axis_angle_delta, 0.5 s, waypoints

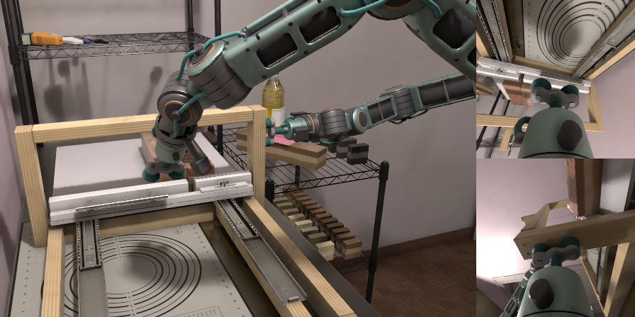R 603 179 202, 61 79 -1, 3 -4 -100, 0. L 635 510 209, 47 -23 -85, 57 82 9, 40. Camera 118 1100 537, 48 -80 -36, -86 -52 0

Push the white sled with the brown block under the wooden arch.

right position: -0.4 0.4 -0.3; rotation: -0.72 -0.44 0.54 1.8; gripper: 4.0
left position: 0.0 0.2 -0.1
